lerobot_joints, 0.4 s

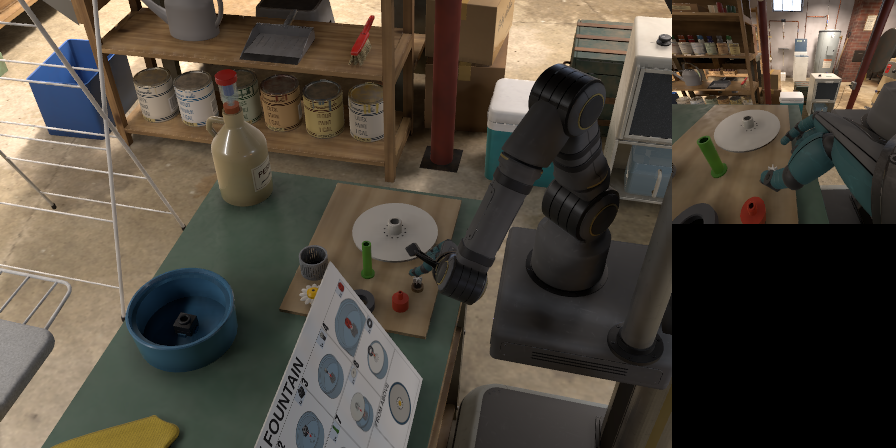R joints -49 12 5 135 135 -77 30, 318 84 102, 64 -25 -73, -37 -93 0, 29, tips 13 11 104, 12 68 105, 5 36 62. Torso joints 521. Base. Camera 151 1020 1063, 25 -70 -67, -96 -28 -6
{"j1.pos": -49.0, "j2.pos": 12.1, "j3.pos": 5.1, "j4.pos": 134.6, "j5.pos": 134.7, "j6.pos": -76.6, "j7.pos": 30.1, "grip.pos": 36, "thumb_x.pos": 12.9, "thumb_y.pos": 10.7, "thumb_z.pos": 104.4, "index_x.pos": 12.4, "index_y.pos": 67.5, "index_z.pos": 105.5, "middle_x.pos": 5.4, "middle_y.pos": 36.4, "middle_z.pos": 62.2, "t1.pos": 521.3, "forward.pos": 0.0, "left.pos": 0.0, "turn_left.pos": 0.0}

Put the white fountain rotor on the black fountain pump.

{"j1.pos": -48.5, "j2.pos": 20.8, "j3.pos": 4.7, "j4.pos": 131.2, "j5.pos": 139.4, "j6.pos": -75.5, "j7.pos": 37.3, "grip.pos": 35, "thumb_x.pos": 12.9, "thumb_y.pos": 10.2, "thumb_z.pos": 104.4, "index_x.pos": 12.4, "index_y.pos": 67.4, "index_z.pos": 105.4, "middle_x.pos": 5.5, "middle_y.pos": 36.4, "middle_z.pos": 61.9, "t1.pos": 521.3, "forward.pos": 0.0, "left.pos": 0.0, "turn_left.pos": 0.0}
